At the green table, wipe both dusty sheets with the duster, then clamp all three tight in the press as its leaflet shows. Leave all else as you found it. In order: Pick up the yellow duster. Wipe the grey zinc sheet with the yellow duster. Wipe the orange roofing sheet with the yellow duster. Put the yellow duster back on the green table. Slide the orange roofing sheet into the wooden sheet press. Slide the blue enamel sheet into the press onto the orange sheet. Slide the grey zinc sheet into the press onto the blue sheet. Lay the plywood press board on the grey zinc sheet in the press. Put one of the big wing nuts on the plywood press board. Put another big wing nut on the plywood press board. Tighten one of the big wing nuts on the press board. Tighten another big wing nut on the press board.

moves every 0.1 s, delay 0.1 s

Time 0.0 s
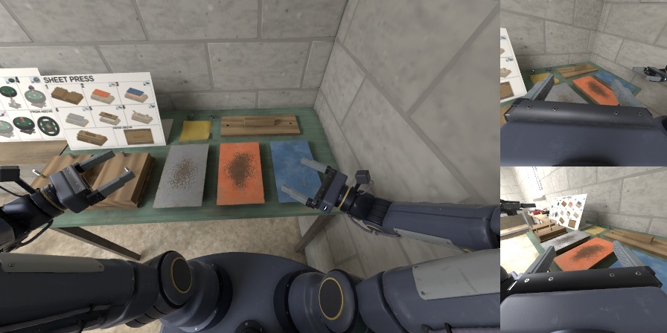C553 R535609324419507558558502581110e587536253 L423592320565507576576489436110e432534244

hold
R500497499 L500497499
R500492499e500492500 L500492499e500492500
R500484499e500483502 L500484499e499483502
R501477500e500478500 L500477500e500477500
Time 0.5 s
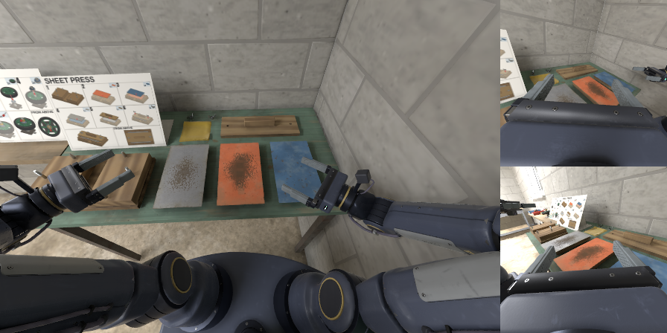C553 R535608324419507558558502581110e587537252 L423592320565507576576489436110e432535244

R500472500e499477493 L501472500e502478494
R500473499e499477493 L501473499e502478494
R500475499e499478497 L500475499e501478498
R501479500e500479502 L500479500e500478501
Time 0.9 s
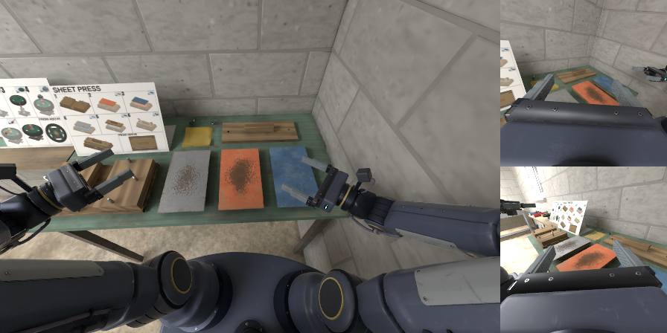C553 R535607324419507558558502581110e587537251 L423590320565507576576489436110e433535242

R500479500e500479502 L500479500e500479502
R500479499e500479501 L501478499e500478501
R500478499e500478501 L500478499e500478500
R501482499e502479506 L500482499e498478504
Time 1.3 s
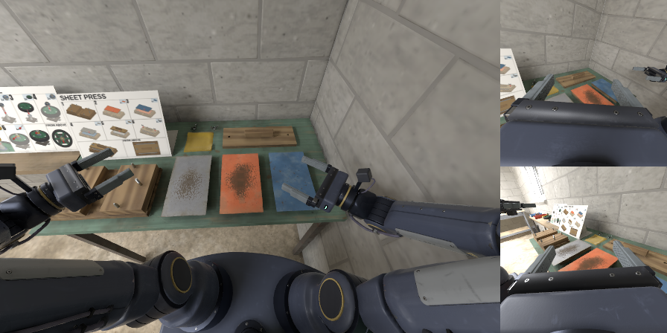C553 R535607324419507558558502581110e587536251 L423590320565507576576489436110e433535243

R501489500e502484510 L500489500e497482508
hold
hold
R500499499
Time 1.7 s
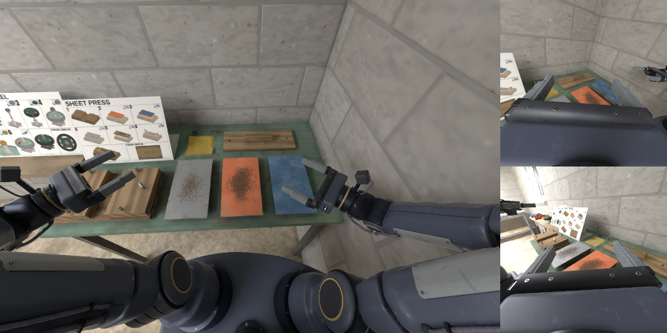C553 R535609324419507558558502581110e587536254 L423592320565507576576489436110e432534245

hold
hold
B500502500
B498509502
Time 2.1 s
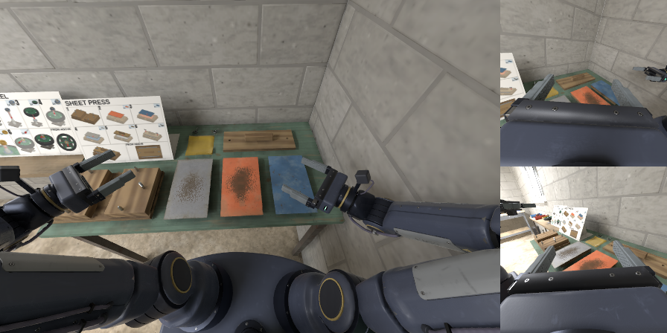C553 R535609324419507558558503581110e587536253 L423592320565507576576489436110e432534245

L500499499 B496520505
B495531507
B493541510
B491551512
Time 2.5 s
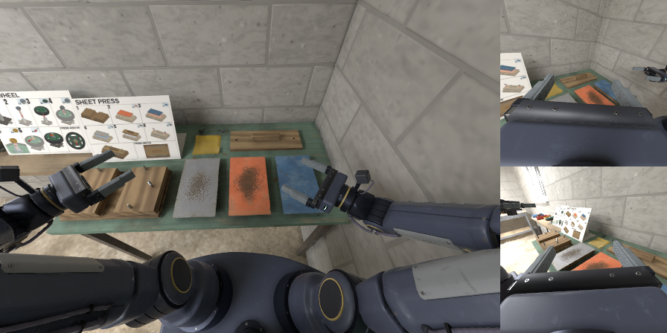C553 R535609324419507558558503581110e589536253 L423592320565507576576489436110e433534245

B489557513
B489563514
B488566516
B487569516
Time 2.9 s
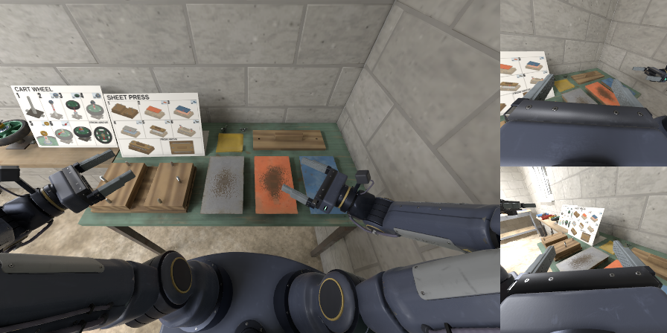C553 R535609324419507558558503581110e590536253 L423592320565507576576489436110e435534245

B488567516
B489565515
B489561514
B490554512
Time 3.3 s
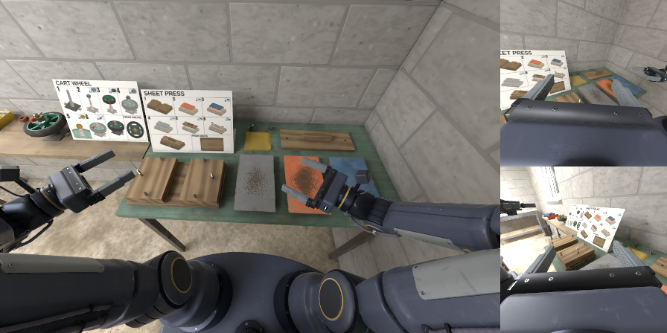C553 R535609324419507558558502581110e591536253 L423592320565507576576489436110e436534245

B492545511
B494537509
B495527507
B497515503
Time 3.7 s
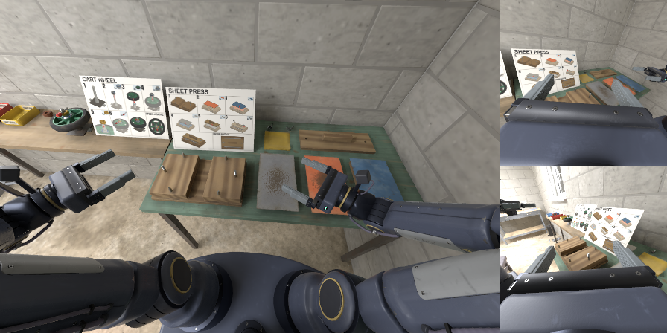C553 R535608324419507558558502581110e589536253 L423592320565507576576489436110e434534244

hold
hold
hold
hold
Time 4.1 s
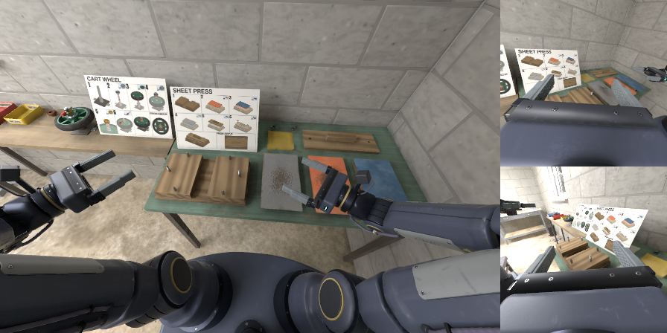C553 R535609324419507558558503581110e587536253 L423592320565507576576489436110e432534244

hold
hold
hold
R506508512497500496484
R511518526494500492500
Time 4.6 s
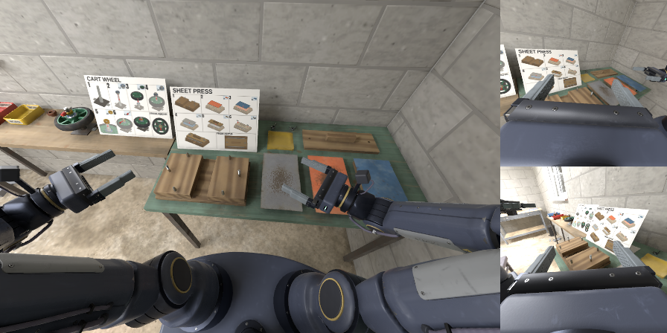C553 R535608324419507558558502581110e587536253 L423592320565507576576489436110e432534244

R513524539493500490500
R513526545493501490500
R512526547493502491500
R512525548493503492500
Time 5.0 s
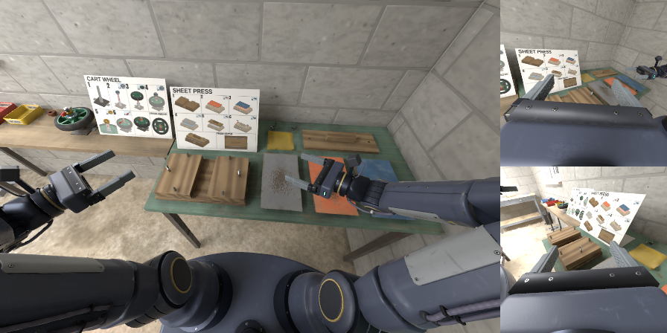C553 R539617339421522557558502581094e588538264 L423592320565507576576489436110e432534244

R511524548494504492500
R510524547495505492500
R509524548495505492500
R509524549495505493500
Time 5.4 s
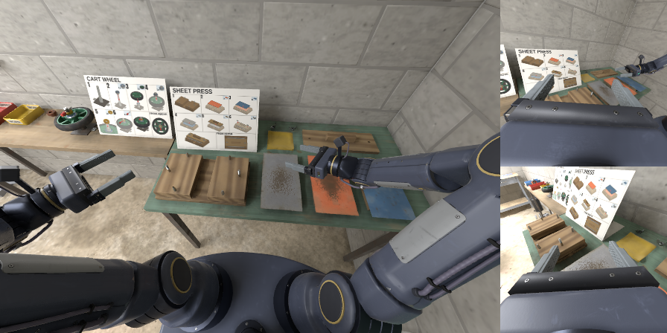C553 R544628359427536557562503578094e588543280 L423592320565507576576489436110e432534244

R508524549495506493500
R508524549495507493500
R507523548495507494500
R507525549495507494500
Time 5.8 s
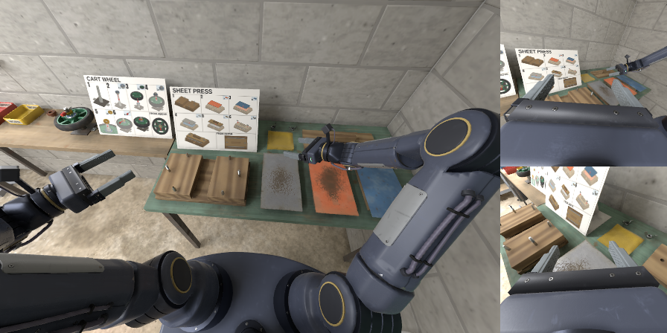C553 R547638379435547559568502573094e585550294 L423592320565507576576489436110e432534244

R506525549496508494500e480523534
R505524548496509494500
R503525548495510494500
R502526548495511495500
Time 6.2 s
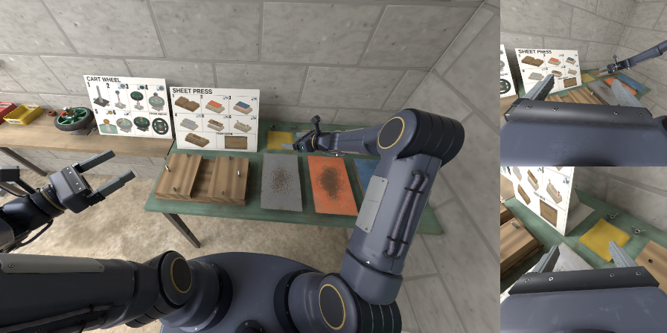C553 R549649400445557562575501566094e577560308 L423592320565507576576489436110e432534244

R500527546495512496500
R499529544495513496500
R496528533496513496500
R494524522496512497500
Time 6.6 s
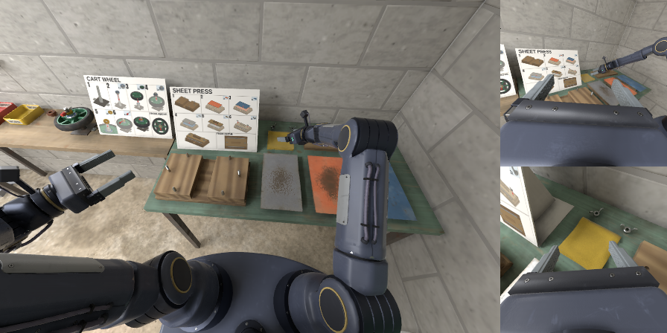C553 R549661419459565564585501553094e566574321 L423592320565507576576489436110e432534244

R496514511498508499500
hold
hold
hold
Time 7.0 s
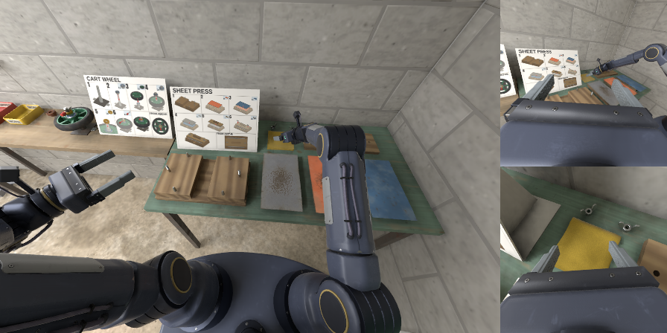C553 R547668426468568566590500543094e558581324 L423592320565507576576489436110e432534244

hold
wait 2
R501499498
hold
hold
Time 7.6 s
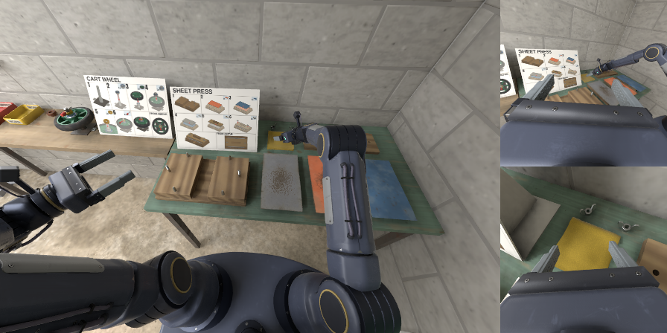C553 R547668425468568566590500543094e559581324 L423592320565507576576489436110e432534244

hold
R498508503
R495516508499501499500
R495521509
R495519508500500500500
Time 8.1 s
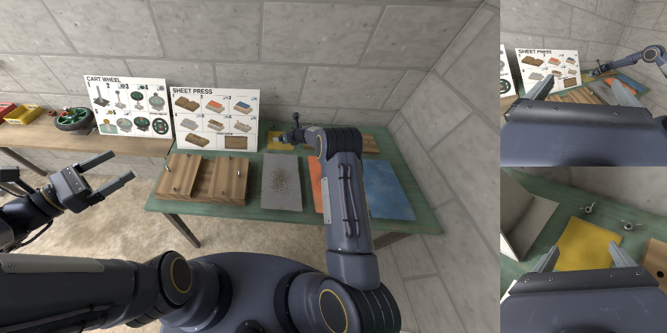C553 R546671427469569566590500543094e557584326 L423592320565507576576489436110e432534244

R499515504
R499508502501500500460
R500502500501500500460
R500502499500500500460
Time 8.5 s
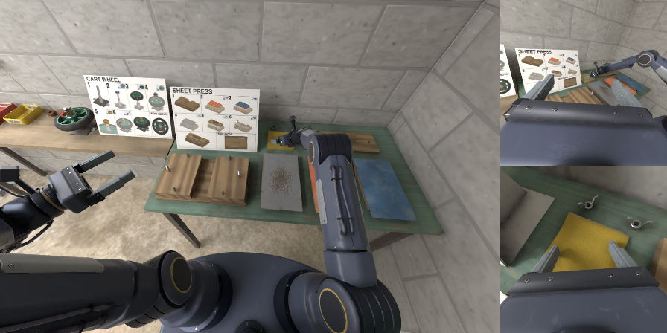C553 R545678430469569566590500543094e556591328 L423592320565507576576489436110e432534244

hold
R500501499500500500490
R501500499500500500490
R501500499500500500490
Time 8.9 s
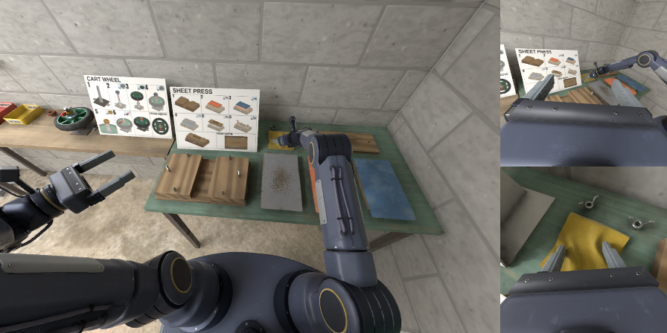C553 R545678430469568566590500543068e557591328 L423592320565507576576489436110e432534244

R501500499500500500490
R501500499500500500490
R501499499500500500490
R501499499500500500490
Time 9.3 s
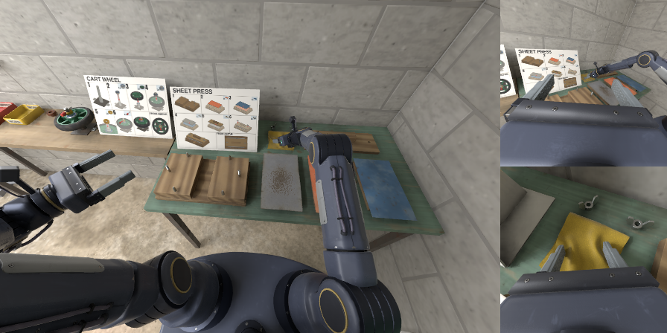C553 R545678430469568566590500543065e557591328 L423592320565507576576489436110e432534244

R500499499500500500490
R500499499500500500490
R500499499500500500490
R500499499500500500490
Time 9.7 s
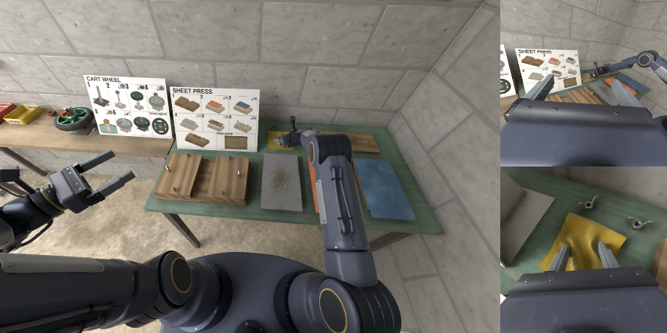C553 R545678430469568566590500543060e557591328 L423592320565507576576489436110e432534244

R500499499500500500490
R501499499500500500490
R501499499500500500490
R501499499500500500490
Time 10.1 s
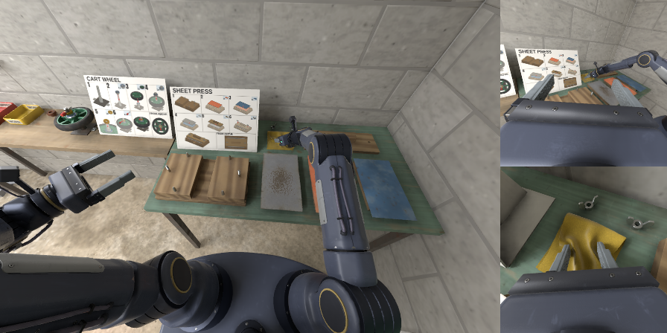C553 R545678430469569566590500543050e557591328 L423592320565507576576489436110e432534244

R500499499500500500490
R500499499500500500490
R500499499500500500490
R501499499500500500490
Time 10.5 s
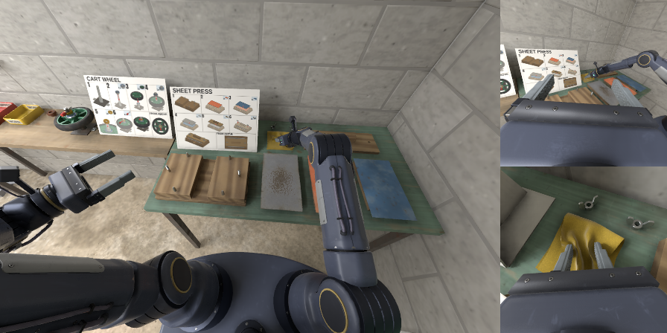C553 R545678430469569566590500543040e556591328 L423592320565507576576489436110e432534244

R501499499501500500490
R501499499501500500490
R500499499500500500490
R500499499500500500490
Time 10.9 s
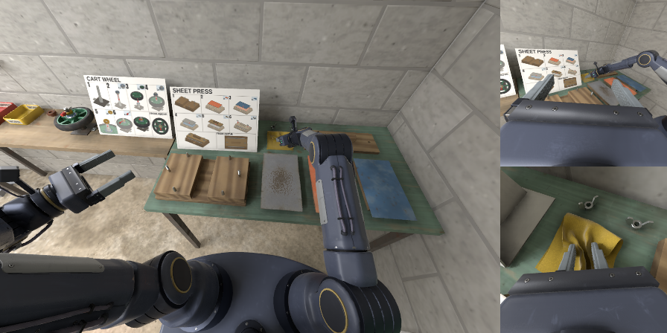C553 R545678430469568566590500543030e557591328 L423592320565507576576489436110e432534244

R500499499500500500490
R501499499500500500490
R500499499500500500490
R500500499500500500490
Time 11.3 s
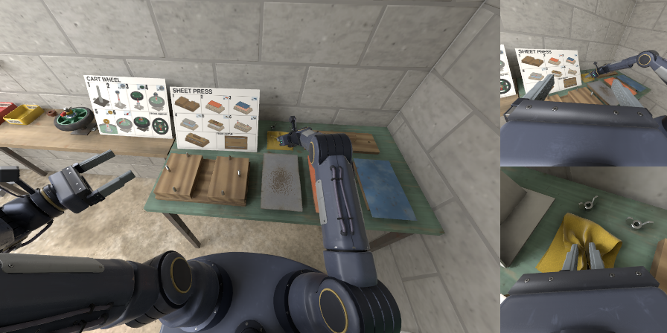C553 R545678430469569566590500543020e557591328 L423592320565507576576489436110e432534244

R501499499500500500495
R501499499500500500495
R501499499500500500495
hold
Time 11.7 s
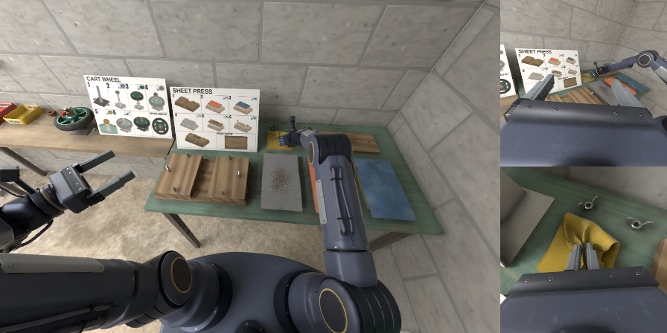C553 R545678430469569566590500543010e556591328 L423592320565507576576489436110e432534244

hold
hold
R500480499
R500462496
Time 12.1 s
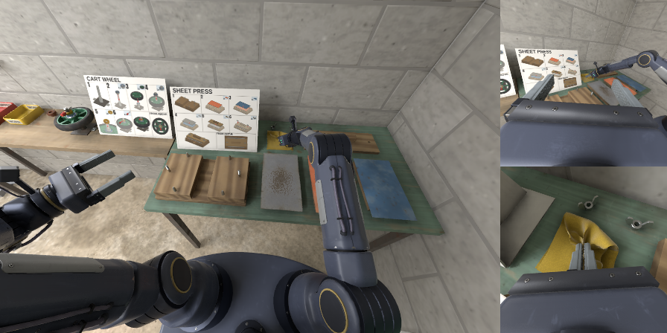C553 R545678430469569566590500543003e556591328 L423592320565507576576489436110e432534244

R498459482500497500500e498461485
R496473465500495500500e507459482
R491485454500494500500e515460479
R487493452500495500500e518466480
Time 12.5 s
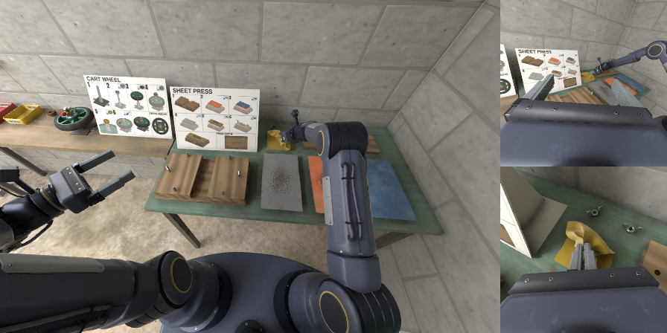C553 R544664421466569565589500546003e557577323 L423592320565507576576489436110e432534244

R484498450500495500500e521471481
R482501451500495500500
R481506453499495500500
R480510455499495501500e509490490
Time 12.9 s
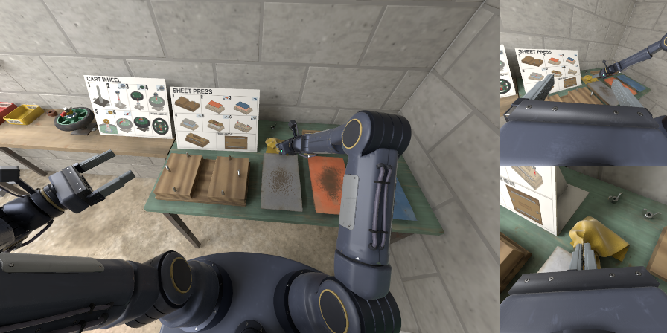C553 R537663401462568562585499552003e566564315 L423592320565507576576489436110e432534244

R482516463499495501500
R485519474500496500500
R491514486
hold
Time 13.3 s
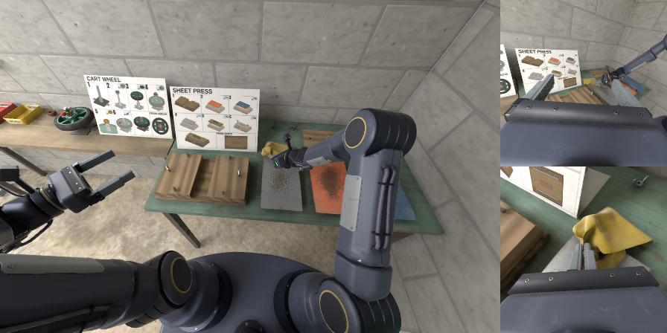C553 R530669388459569560582500557003e565562313 L423592320565507576576489436110e432534244

hold
hold
hold
R499500481498500499500
R497500462497500498500
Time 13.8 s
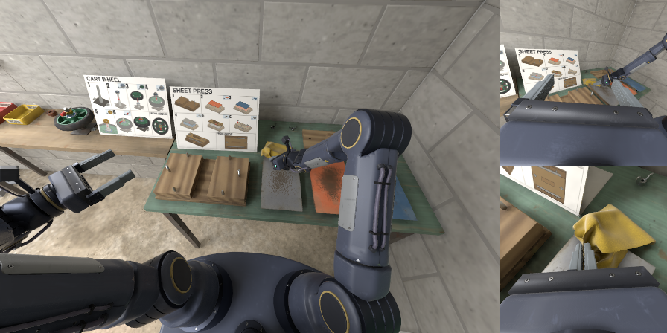C553 R529670387458569560582500557004e564562313 L423592320565507576576489436110e432534244

R496500450497500498500
R496501447497500498500
R496501445496500498500
R495500446496500498500
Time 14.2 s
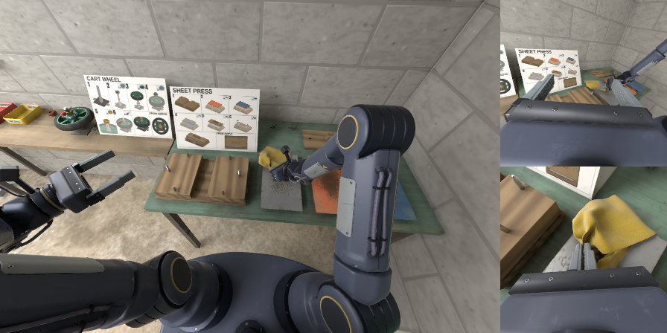C553 R528670370460572557582500557004e557555307 L423592320565507576576489436110e432534244

R495500446496500497500
R498500448496499497500
R510501454
R525501465498500499500
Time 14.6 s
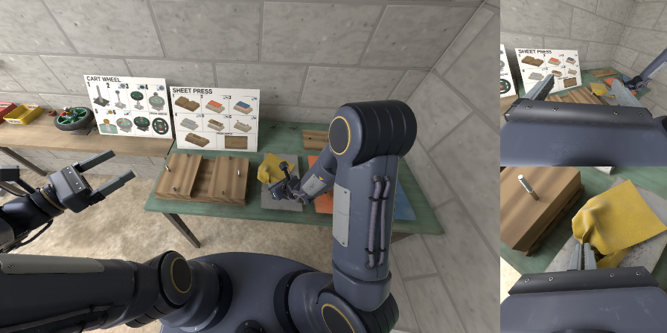C553 R527670348463576553582499557003e550549300 L423592320565507576576489436110e432534244

R540500479
R547500491
R544500508500500501500
R534500525501500501500
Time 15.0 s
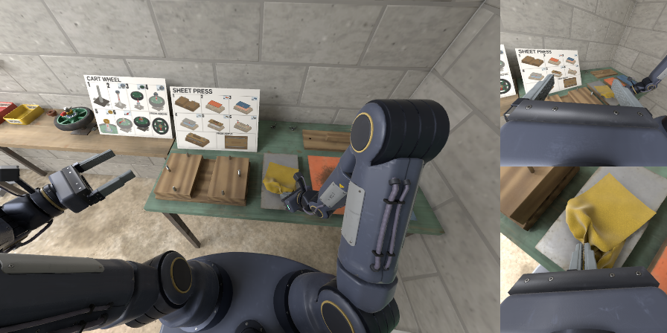C553 R540670339464577552582500557003e559547298 L423592320565507576576489436110e432534244

R521500539502500502500
R511500548503500502500
R506500551503500502500
R505499552504500502500
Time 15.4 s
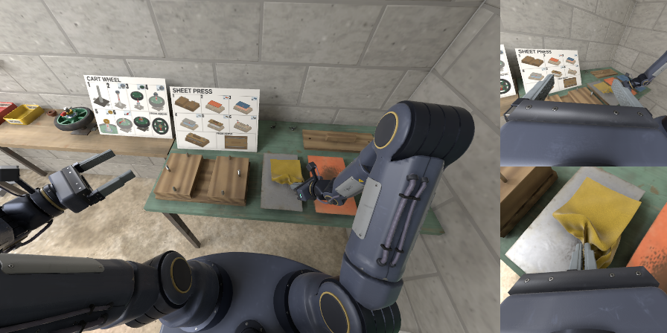C553 R550670353462575554582500558003e569551301 L423592320565507576576489436110e432534244

R505499551504500502500
R503500550503500502500
R495499546503500502500e494517518
R485499537503500502500
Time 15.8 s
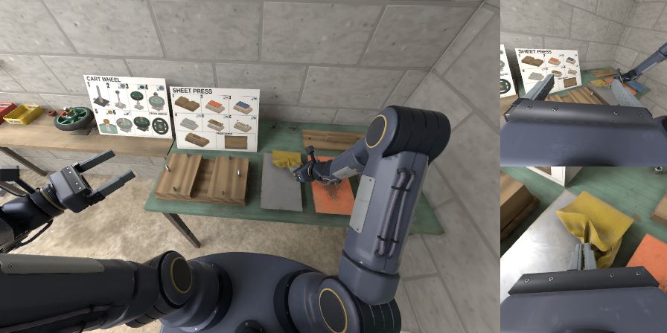C553 R552670375459571557582500558003e572558308 L423592320565507576576489436110e432534244

R474499513
R471499487500501499500
R478499464498501498500
R487500452497500498500
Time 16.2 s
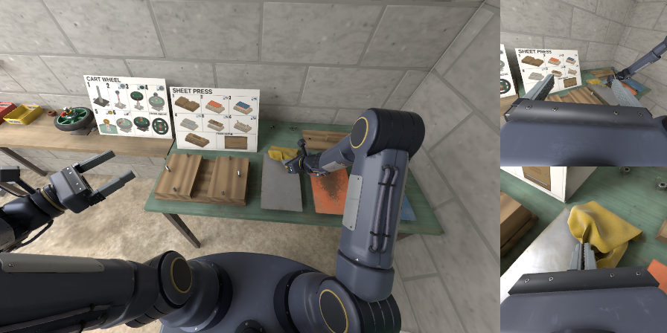C553 R543670381459570559582500558003e566560311 L423592320565507576576489436110e432534244

R495500447497500498500
R496500446496500498500
R495500446496500497500
R495500448497499498500
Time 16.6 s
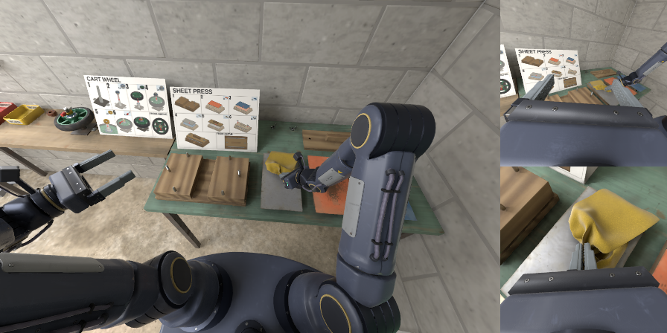C553 R539670361461573556582500557003e562553305 L423592320565507576576489436110e432534244

R496500449497499498500
R497500456497500498500
R498500472
R499500489
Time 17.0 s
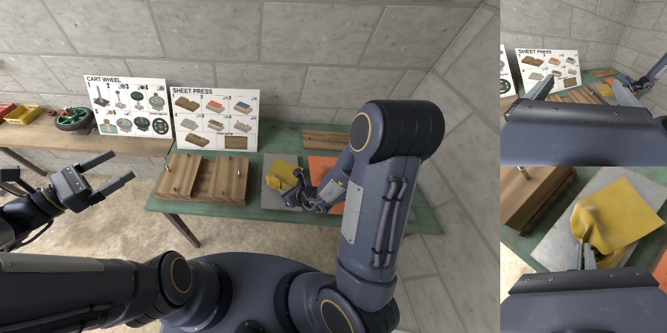C553 R538670341463577553582500557003e557548299 L423592320565507576576489436110e432534244

hold
hold
hold
R513486498 L499508498496499507460
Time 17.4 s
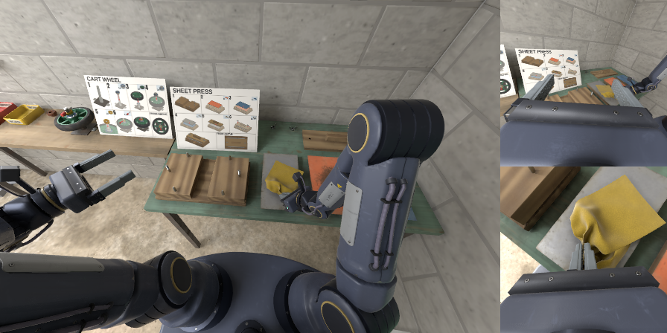C553 R537670338464577552582500557003e556547299 L423592320565507576576489436110e432534244

R527474497500502500500 L497516498492499514460
R542475495500506500500 L497519498490499517460
R548486495500510500500 L498520499490499517460
R553494496500512500500 L498522500490499517460
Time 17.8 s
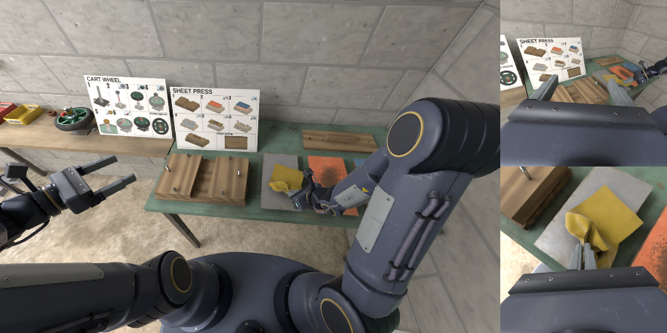C553 R547663338466577553584500554003e567541289 L422598320562524575578495437087e434534240

R554498495500513500500 L499523500491500517460
R552506495500511500500 L500523501491501517467
R548513497500510500500 L501523502491502517500
R539520508 L502523502491502518500
